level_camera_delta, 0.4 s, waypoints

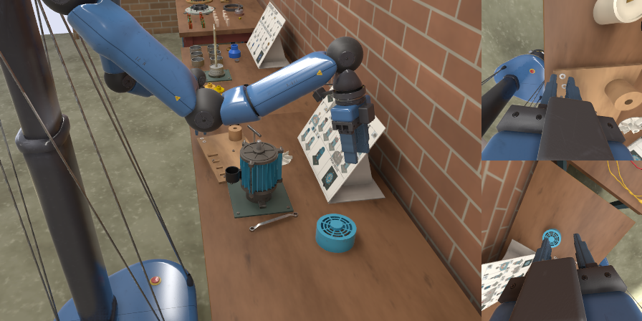R 252 540 848, 20 97 -17, -64 0 -77, 46. L -177 859 1529, 1 100 0, 100 -1 6, 21. Base. Camera 906, -1 55 84, 100 2 0

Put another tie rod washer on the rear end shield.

R500500500 L502524500500500501500 B500500500
